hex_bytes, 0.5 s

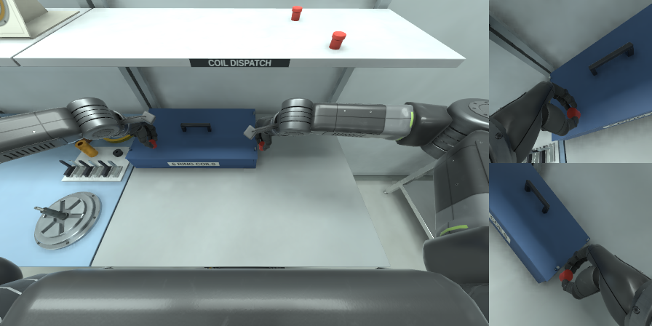R 66 444 374, 1 100 0, -35 1 94, 19, tips 15 30 124, 23 64 125, 6 64 125, -10 43 56, -22 42 51. L -331 444 385, 1 100 0, 15 0 -99, 16, tips 14 -31 124, 24 -61 125, 6 -64 125, -10 -43 56, -22 -42 51. Base. Head 0 54. Camera 574, 0 83 55, 100 0 0

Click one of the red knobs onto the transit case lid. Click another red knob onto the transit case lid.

8CD8D484380B7FF7A8F408008008008008008008008008008008008008008008006E97278037FE802772FBD7FE81080B800800800800800800800800800800800800800800800800800
